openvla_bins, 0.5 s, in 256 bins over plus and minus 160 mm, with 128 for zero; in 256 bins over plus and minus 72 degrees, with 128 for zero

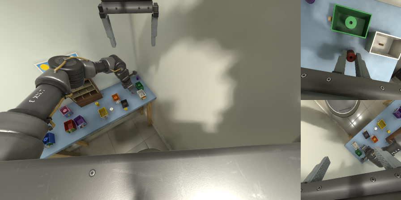R -52 -179 305, 0 55 84, -100 5 -3, 110. L -145 -78 815, 18 45 88, 54 70 -47, 21. Base. Camera 670, 0 -55 -84

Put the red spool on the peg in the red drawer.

128 128 128 128 128 128 255 110 125 99 128 128 128 45 128 128 128
